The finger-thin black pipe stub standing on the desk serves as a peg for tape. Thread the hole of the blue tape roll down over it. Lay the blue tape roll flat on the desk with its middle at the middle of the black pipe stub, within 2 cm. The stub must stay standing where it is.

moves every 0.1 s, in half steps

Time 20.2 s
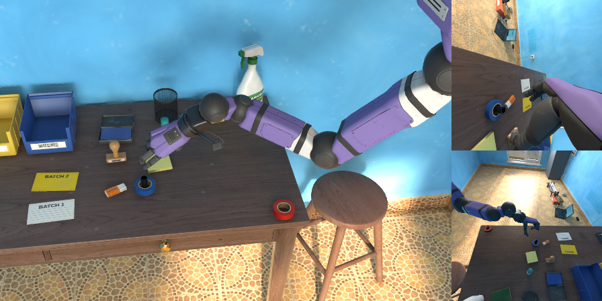C542 R459741513462582542426500433075t515502622i524593622m506593623r492532578l482532570e573717497

done
